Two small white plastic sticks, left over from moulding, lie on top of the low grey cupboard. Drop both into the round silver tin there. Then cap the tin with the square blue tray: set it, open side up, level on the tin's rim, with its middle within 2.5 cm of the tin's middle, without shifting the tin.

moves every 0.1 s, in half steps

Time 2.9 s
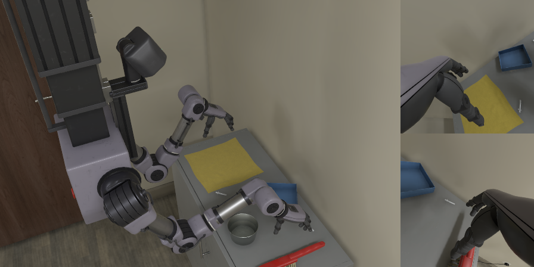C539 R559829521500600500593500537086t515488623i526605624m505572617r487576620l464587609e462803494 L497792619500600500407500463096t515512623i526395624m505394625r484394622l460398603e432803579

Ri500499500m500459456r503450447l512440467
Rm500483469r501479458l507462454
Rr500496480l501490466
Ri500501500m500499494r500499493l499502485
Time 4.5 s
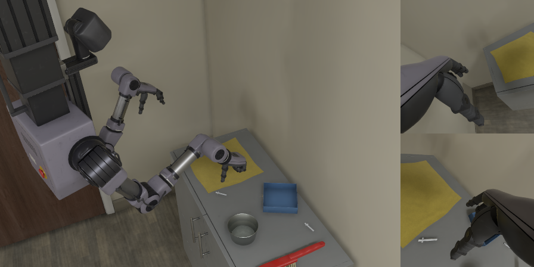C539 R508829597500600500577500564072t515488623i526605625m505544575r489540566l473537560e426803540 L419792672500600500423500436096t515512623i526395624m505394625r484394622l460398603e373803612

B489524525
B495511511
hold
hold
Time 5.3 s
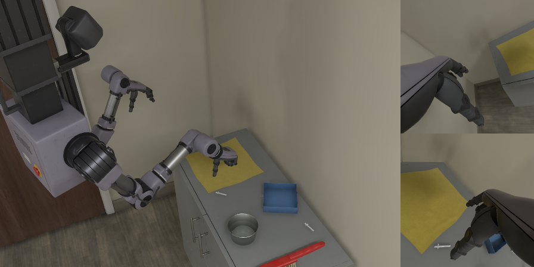C539 R502829603500600500575500566072t515488623i526605625m505544575r489540566l473537560e420803545 L411792675500600500425500434096t515512623i526395624m505394625r484394622l460398603e364803615

R495516485500474500500t500501500i500499500
R491534467500448500500t500504501i500496501
R492542457500436500500t500507501i499493501
R491538461502438500500t500509501i499491501
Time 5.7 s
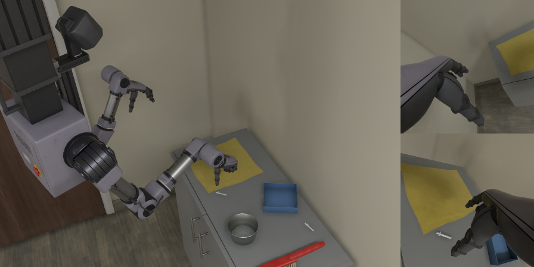C539 R500836597500600499548501588063t515493624i525599626m505544575r489540566l473537560e424806536 L411792675500600500425500434096t515512623i526395624m505394625r484394622l460398603e363803615

R493522476502460500500t500511500i499490500
Rt500510497i499490496
Rt500511492i499490492
Rt500510488i499490488
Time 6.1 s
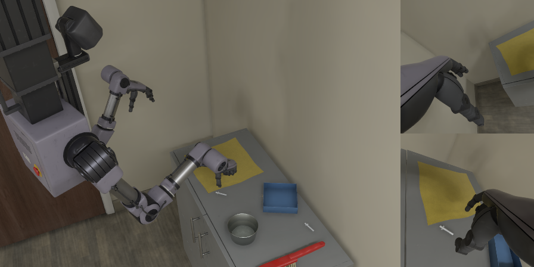C539 R500838595500600500537500593041t515508619i524584620m505544575r489540566l473537560e426807530 L411792675500600500425500434096t515512623i526395624m505394625r484394622l460398603e363803615

Rt500510487i499491488
Rt500510492i499491492
Rt500510496i499490496
R502502500500498500500t500510499i499490499
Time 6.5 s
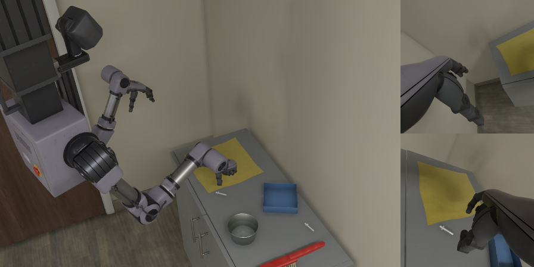C539 R500838595500600500537500593022t515521609i523571610m505544575r489540566l473537560e427807530 L411792675500600500425500434096t515512623i526395624m505394625r484394622l460398603e363803615

Rt500506498i499494498m500500499r500500499l500500499
Rt500499500i500499500r500500501l500501500
Rt500499500i500499500r500500501l500500501
Rt500501500i500499501l500500501
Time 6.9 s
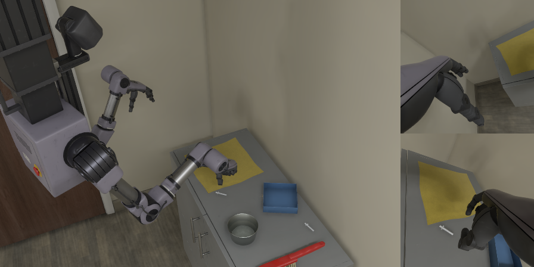C539 R500838595500600500536500593017t515524608i523567609m505544574r489540567l473538560e427807530 L411792675500600500425500434096t515512623i526395624m505394625r484394622l460398603e363803615

Ri500499500m500500501
R500504500t501510497i499490496m500500498r500500497l500500498
R496528501t500502500i500499500m500500501r500500499l500500499
R491556502t501505499i500496499m500500499r500500499l500500499
R489578502t499497501i500505502m500500501r500500501l500500501
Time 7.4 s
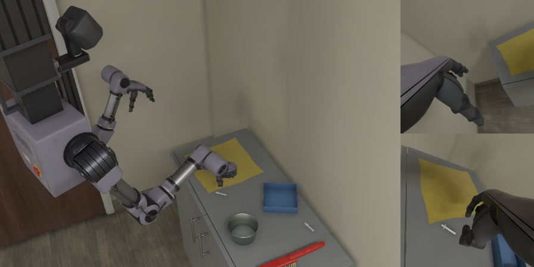C539 R499843595500600500536500593009t516529607i522563608m505544574r489540565l473538559e426808530 L411792675500600500425500434096t515512623i526395624m505394625r484394622l460398603e363803615

R489588502
R493578503
R496564501t500498501
R500544502
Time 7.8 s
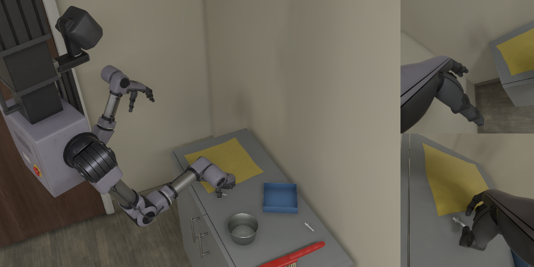C539 R498860596500600500536500593013t515527608i523566609m505544574r489540566l473538560e424808529 L411792675500600500425500434096t515512623i526395624m505394625r484394622l460398603e363803615

R500530500
R500514500
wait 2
Rt500502501i500499501
Rt500505501i500496501
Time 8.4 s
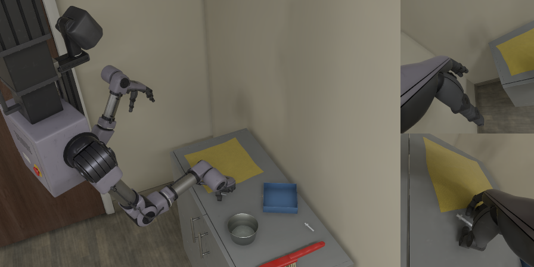C539 R498863596500600500536500593013t516526608i523566609m505544574r489540566l473538560e424808529 L411792675500600500425500434096t515512623i526395624m505394625r484394622l460398603e363803615

hold
Ri500495500
Ri500495500
Rt500501500i500495500
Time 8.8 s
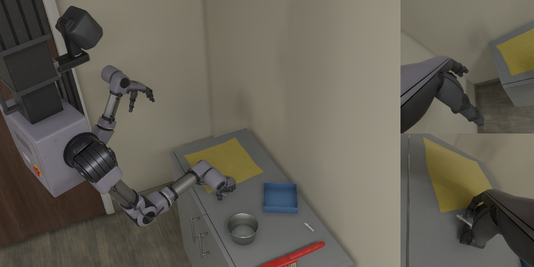C539 R498863596500600500536500593006t516531608i522560609m505544574r489540566l473538560e424808529 L411792675500600500425500434096t515512623i526395624m505394625r484394622l460398603e363803615

Rt500502500i500495500
Rt500503500i500495500
Rt500503500i500496500
Rt500503501i500496501
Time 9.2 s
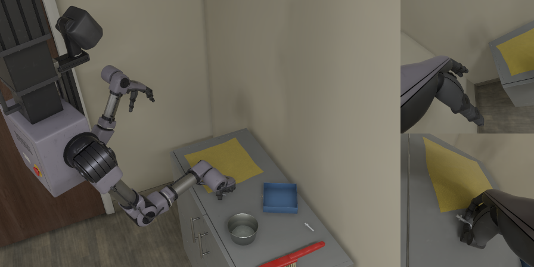C539 R498863596500600500536500593000t516534608i522554609m505544574r489540566l473538560e424808529 L411792675500600500425500434096t515512623i526395624m505394625r484394622l460398603e363803615

Rt500503501i500496501
Rt500504501
Rt500501499i500499499
Rt500503498i500497497m500500498r500500498l500500498
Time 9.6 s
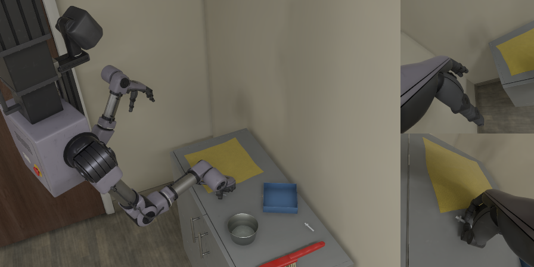C539 R498863596500600500536500593000t516536608i521552610m505544574r489540566l473538560e424808529 L411792675500600500425500434096t515512623i526395624m505394625r484394622l460398603e363803615

R499504498m500500497r500500497
R498496500t500504499i500496498m500500497l500500497
R498486500m500500497r500500497
R500474500
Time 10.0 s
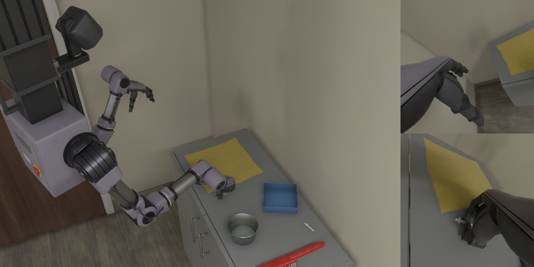C539 R498862596500600500536500593000t515537608i521551609m505544570r489540562l473538557e424808529 L411792675500600500425500434096t515512623i526395624m505394625r484394622l460398603e363803615

R500462500500502500500t501504499i499495498m500500497r500500497l500500498
R502444499500508500500
R504426493500512500500m500500497r500501497l500500498
R508414475500516500500t502505498i500495497m500500497l500501498
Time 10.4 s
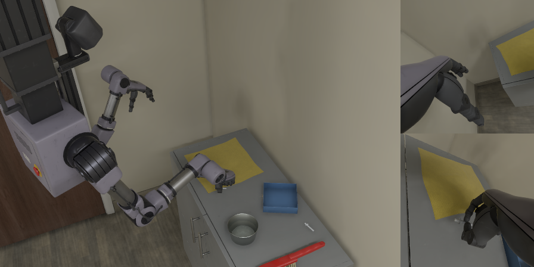C539 R498851595500600500541500591000t515537608i521551610m505544567r489541559l473538555e422809529 L411792675500600500425500434096t515512623i526395624m505394625r484394622l460398603e363803615

R515414454500520502500
R525440430500520502500m500500497r500501498l500501498
R533462411500520500500
R536484400498520500500
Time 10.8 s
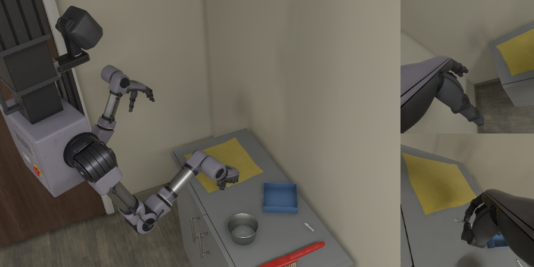C539 R502837582500600501553499585000t516537608i521551610m505544564r488542557l473539552e425810519 L411792675500600500425500434096t515512623i526395624m505394625r484394622l460398603e363803615

R537494396500522502500t501505498m500501499r500501499l500501499
R537500396500522502500
R537502398500520500500
R537504398500520500500
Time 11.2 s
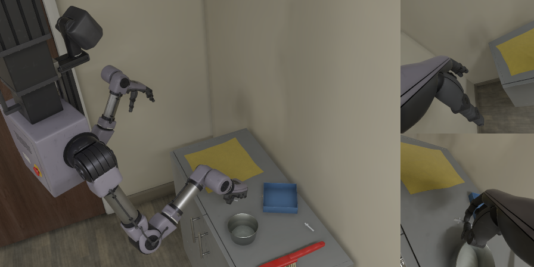C539 R510837560500600500566500575000t516537608i521551610m505545563r488543556l472540551e431808496 L411792675500600500425500434096t515512623i526395624m505394625r484394622l460398603e363803615

R537508398500520500500
R531528411500516500500
R526550424500512500500
R515562454
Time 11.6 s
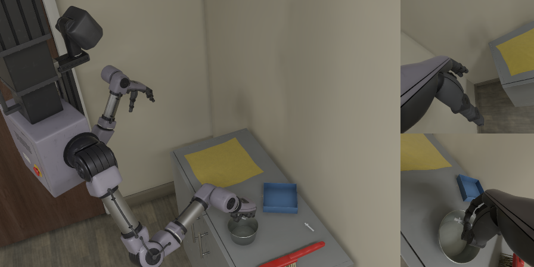C539 R517842541500600500574500567000t516537608i521551610m505545563r488543556l472540551e435801475 L411792675500600500425500434096t515512623i526395624m505394625r484394622l460398603e363803615

R506560483
R500538498
hold
R500502498
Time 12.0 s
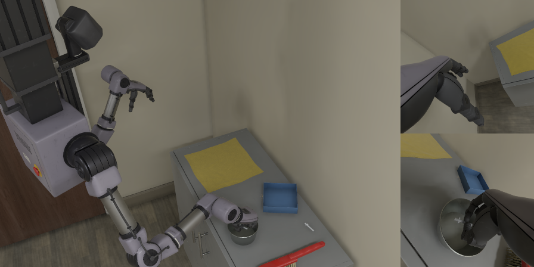C539 R517850539500600500575500567000t516537608i521551610m505545563r488543556l472540551e433802476 L411792675500600500425500434096t515512623i526395624m505394625r484394622l460398603e363803615

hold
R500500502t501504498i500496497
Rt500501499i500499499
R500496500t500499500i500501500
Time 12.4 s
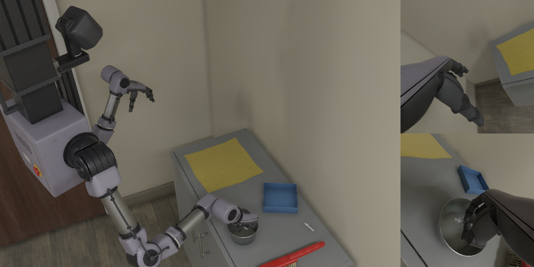C539 R517851539500600500575500567000t516536608i521551610m505545563r488543556l472540551e433802476 L411792675500600500425500434096t515512623i526395624m505394625r484394622l460398603e363803615

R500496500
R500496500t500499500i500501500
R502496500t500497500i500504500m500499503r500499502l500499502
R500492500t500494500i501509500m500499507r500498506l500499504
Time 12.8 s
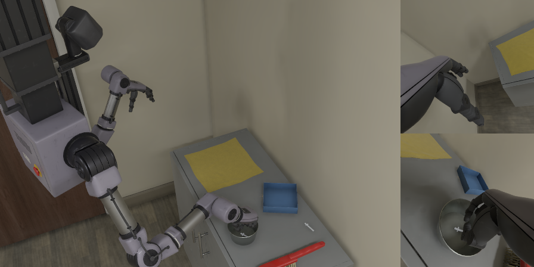C539 R517850539500600500575500567000t515535608i521553610m505545563r488543556l472540552e433802475 L411792675500600500425500434096t515512623i526395624m505394625r484394622l460398603e363803615

R500474500t500491501i501511500m500498507r500497507l500499505
R500456500t500490501i501511500m500500506r500498506l500499505
R500440500t500494500m500500505r500500504l500499504
R500434500t500499500r500500503
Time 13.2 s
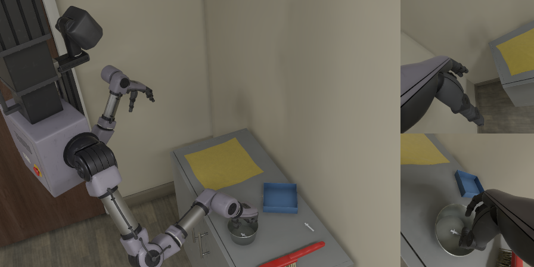C539 R517841539500600500575500567015t515525609i523566610m505543572r489540564l473538558e436800472 L411792675500600500425500434096t515512623i526395624m505394625r484394622l460398603e363803615

R500436498
R500446500m500500501l500500501
R500468500
hold
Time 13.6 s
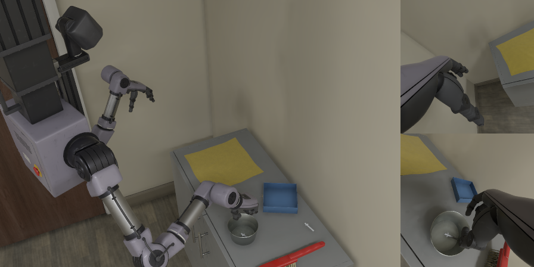C539 R517831539500600500575500567014t515526609i523567610m505543574r489540566l473538559e440795468 L411792675500600500425500434096t515512623i526395624m505394625r484394622l460398603e363803615

hold
hold
B501499500
B507495500
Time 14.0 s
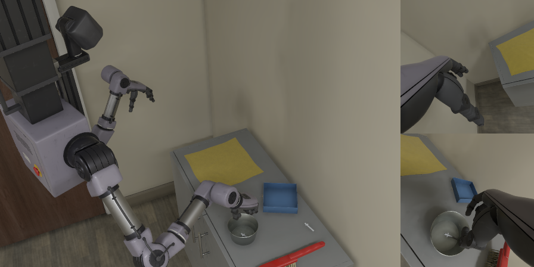C539 R517831539500600500575500567014t515526609i523567610m505543574r489540566l473538560e440795468 L411792675500600500425500434096t515512623i526395624m505394625r484394622l460398603e364803615

B519488500
B533480501
B544474501
B550470501
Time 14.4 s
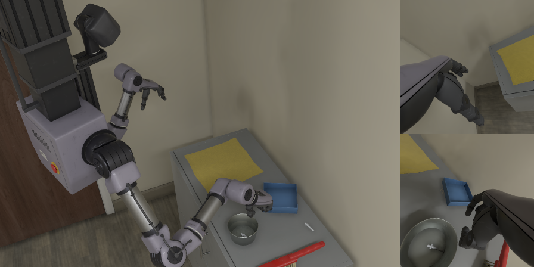C539 R534831542500600500574500567014t515526609i523567610m505543574r489540566l473538560e454795470 L428792678500600500425500434096t515512623i526395624m505394625r484394622l460398603e377803618

B549471501
B544473501
B535479500
B523487500
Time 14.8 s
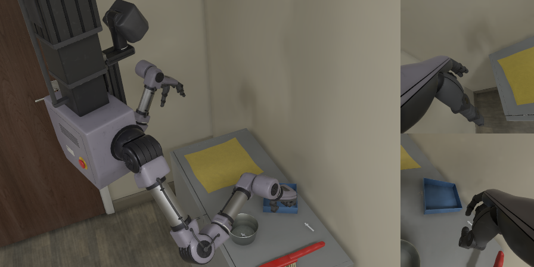C539 R555830546500600500574500567014t515526609i523567610m505543574r489540566l473538560e476795474 L448792682500600500425500434096t515512623i526395624m505394625r484394622l460398603e398803622

hold
hold
hold
hold
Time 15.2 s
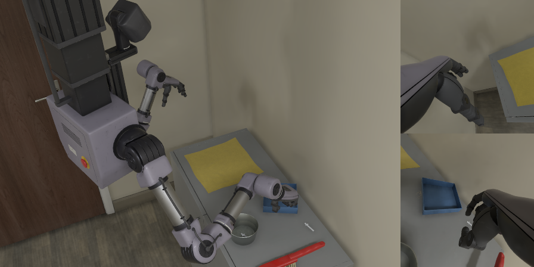C539 R555831546500600500574500567014t515526609i523567610m505543574r489540566l473538560e478795475 L448792682500600500425500434096t515512623i526395624m505394625r484394622l460398603e401803622

hold
hold
hold
hold
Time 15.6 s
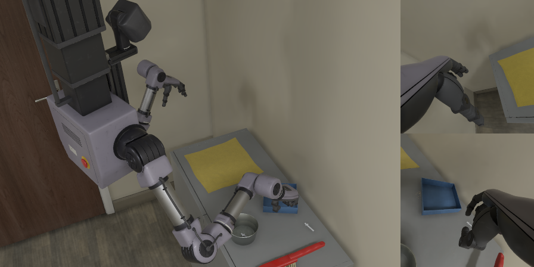C539 R555831547500600500574500567014t515526609i523567610m505543574r489540566l473538560e478795475 L448792682500600500425500434096t515512623i526395624m505394625r484394622l460398603e401803622

R504500499
R524504495500502500500
R549508493500506500500
R570512490500508500500
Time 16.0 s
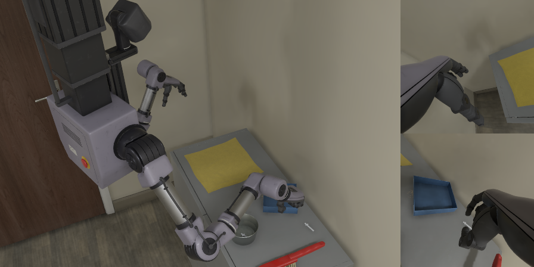C539 R562832545500600500576500565014t515526609i523567610m505543574r489540566l473538560e481795477 L448792682500600500425500434096t515512623i526395624m505394625r484394622l460398603e401803622

R581516488500508500500
R584520485500510498500
R582520484499510498500
R573522488499510498500
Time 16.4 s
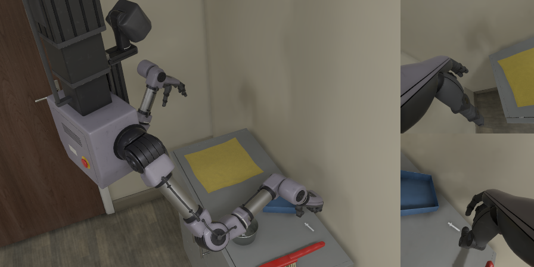C539 R579836542500600500580500560014t515526609i523567610m505543574r489540566l473538560e489794486 L448792682500600500425500434096t515512623i526395624m505394625r484394622l460398603e401803622

R560518492
R534512494500504500500
R513504499
R500502500
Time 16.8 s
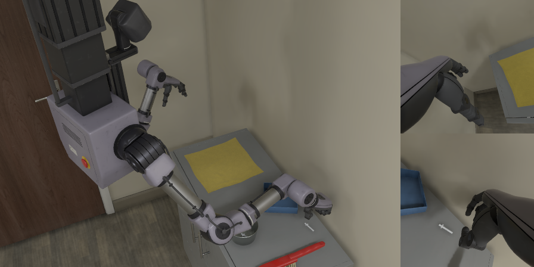C539 R585838541499600500582500558014t515526609i523567610m505543574r489540566l473538560e493793492 L448792682500600500425500434096t515512623i526395624m505394625r484394622l460398603e401803622

hold
hold
hold
R497528505
R496558509
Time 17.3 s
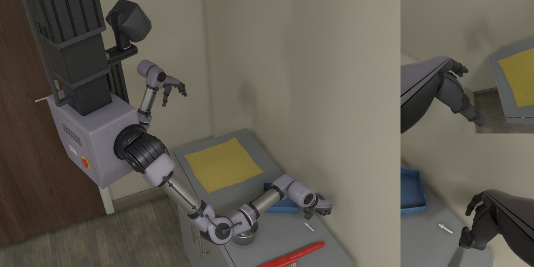C539 R585840541500600500582500558014t515526609i523567610m505543574r489540566l473538560e492794493 L448792682500600500425500434096t515512623i526395624m505394625r484394622l460398603e401803622

R493580513
R495584513
R496580509
R497562503
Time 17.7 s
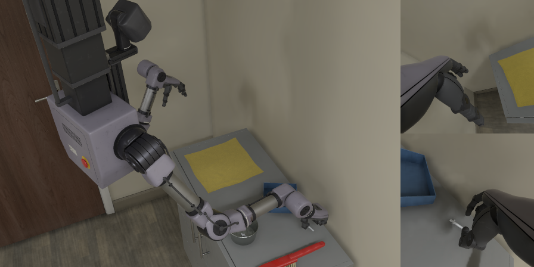C539 R584857544499600500581501558014t515526609i523567610m505543574r489540566l473538560e490798501 L448792682500600500425500434096t515512623i526395624m505394625r484394622l460398603e401803622

R500544500
R500530500
R500516500
hold
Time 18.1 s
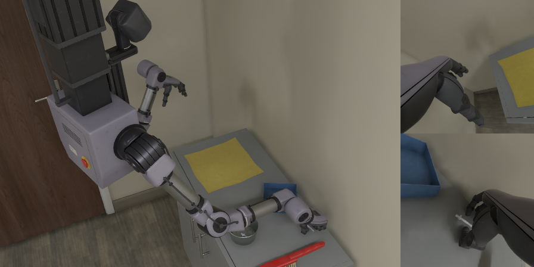C539 R584863544500600500581500558014t516526608i523566609m505543574r489540566l473538560e490798504 L448792682500600500425500434096t515512623i526395624m505394625r484394622l460398603e401803622

Rt500501500
hold
Ri500499500
Rt500504500i500496500
hold
Ri500496501
Rt500502501i500496501
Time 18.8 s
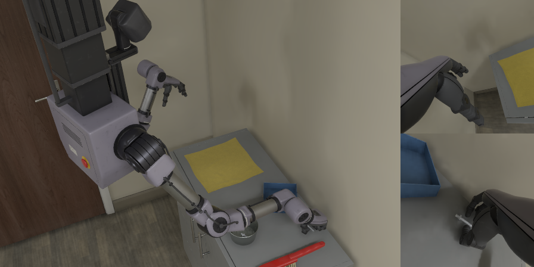C539 R584863544500600500581500558008t516529608i522562609m505543574r489540566l473538560e490798504 L448792682500600500425500434096t515512623i526395624m505394625r484394622l460398603e401803622

Rt500502501i500496501
R496504499500500500500t500503500i500495500
Rt500503500i500495500
Rt500503500i500495500
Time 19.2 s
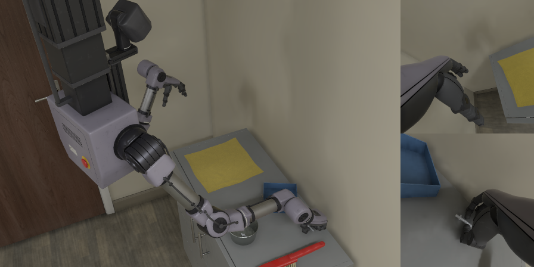C539 R584863544500600500581500558003t516532608i522557609m505543574r489540566l473538560e490798504 L448792682500600500425500434096t515512623i526395624m505394625r484394622l460398603e401803622

Rt500503500i500495500
Rt500503500i500495500
Rt500504500
Rt500499500i500501500
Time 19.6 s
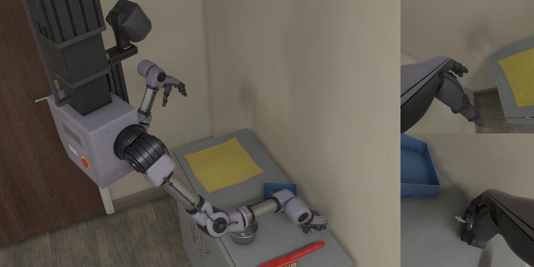C539 R584863544500600500581500558000t516535608i521551609m505543574r489540566l473538560e490798504 L448792682500600500425500434096t515512623i526395624m505394625r484394622l460398603e401803622

Rt500501499i500499499m500500499l500500499
R498502500t501503499i500497498m500500497r500500497l500500497
R498494500
R498484500m500500497r500500497l500500497
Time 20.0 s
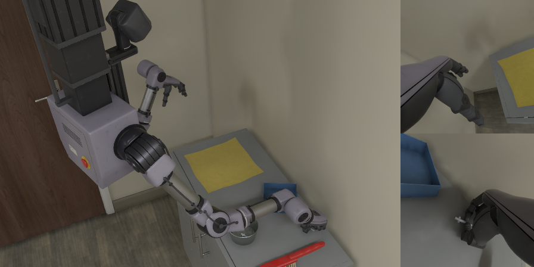C539 R584863544500600500582500558000t516536608i521551609m505543572r489540563l473538557e489798504 L448792682500600500425500434096t515512623i526395624m505394625r484394622l460398603e401803622

R500470500t500504499i500496498m500500497r500500497l500500498
R500458500i500495498m500500497l500500498
R498436500m500500497r500500497l500500498
R488418497500502500500t501505498m500500497r500501497l500501498
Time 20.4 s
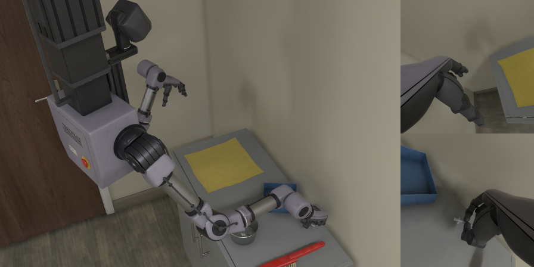C539 R584854544500600500582500558000t515536608i521551609m505543568r489540560l473538555e489798500 L448792682500600500425500434096t515512623i526395624m505394625r484394622l460398603e401803622

R466410496i500495497m500500497l500501498
R438420493500502502500m500500497r500501498l500501498
R410446491500504502500
R395474492
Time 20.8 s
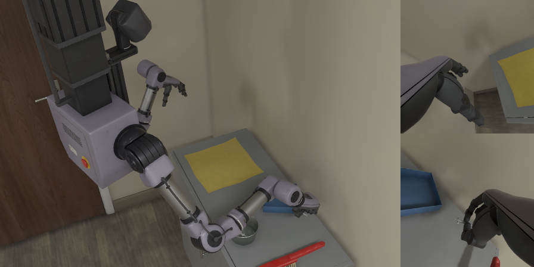C539 R572838543501600500583500556000t515536608i521551610m505543564r488541557l473539552e483797485 L448792682500600500425500434096t515512623i526395624m505394625r484394622l460398603e401803623

R387492492m500501499r500501499l500501499
R385498491501502502500
R381502488
R381502488500502502500
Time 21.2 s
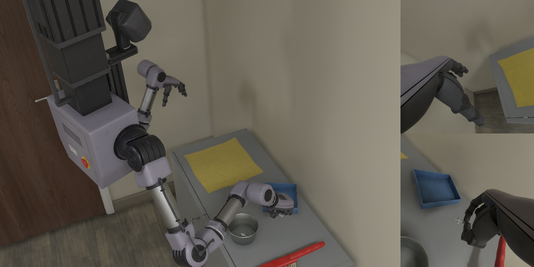C539 R548836541501600500584499555000t515536608i521551610m505544563r488542556l472540551e469797471 L448792682500600500425500434096t515512623i526395624m505394625r484394622l460398603e401803623

R385504491500504502500
R385508491
R393528491
R410550491
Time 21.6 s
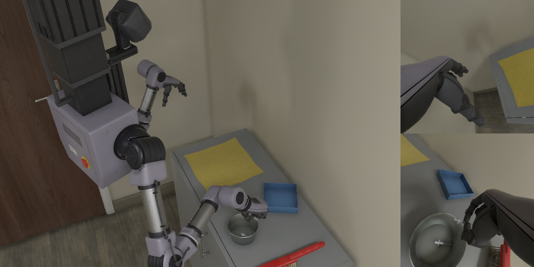C539 R525839539501600500585500553000t515536608i521551610m505544563r488542556l472540551e449799467 L448792682500600500425500434096t515512623i526395624m505394625r484394622l460398603e401803622

R443564497
R478562499500502500500
R498540500
R500514500
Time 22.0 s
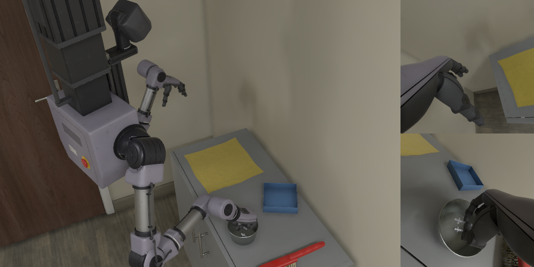C539 R518850539501600500585500552000t515536608i521551610m505544563r488542556l472540551e435803472 L448792682500600500425500434096t515512623i526395624m505394625r484394622l460398603e401803622

hold
hold
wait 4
R500498502t501502499i500497498
Rt499500500i500499500
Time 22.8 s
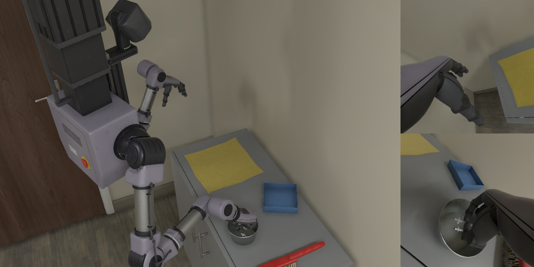C539 R517850539500600500585500552000t516536608i521551610m505544563r488542556l472540551e435803473 L448792682500600500425500434096t515512623i526395624m505394625r484394622l460398603e401803622

R500496500t500499500i500501500
Rt500499500
R500496500t500499500i500502500
R498492500t500496500i501507500m500499504r500499504l500499503
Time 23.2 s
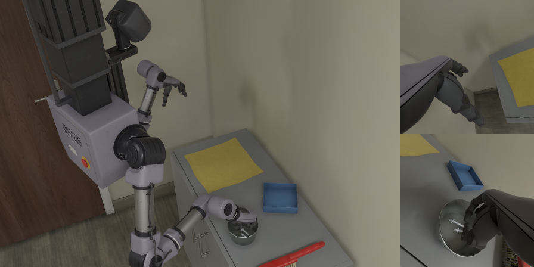C539 R517849539500600500585500552000t515535608i521553610m505544563r488542557l472540551e435803472 L448792682500600500425500434096t515512623i526395624m505394625r484394622l460398603e401803622

R500476500t500493500i501510500m500500506r500498506l501498505
R500456500t500490500i501512500m500500506r500498506l501498506
R500440500i501509500m500500506r500499505l500499505
R500434500t500496500m500500505r500500504
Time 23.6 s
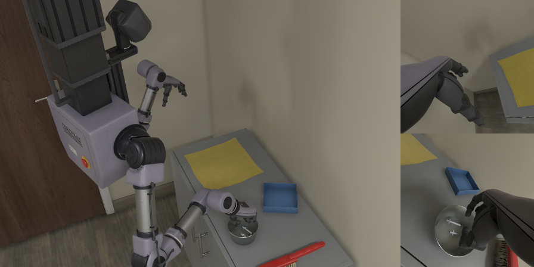C539 R517840539501600500585500552015t515525608i523566610m505544572r489540564l473538558e438801469 L448792682500600500425500434096t515512623i526395624m505394625r484394622l460398603e401803622

R500436498t500500501l500500502
R500446500t500502500
R500468500
R500488502t500501500
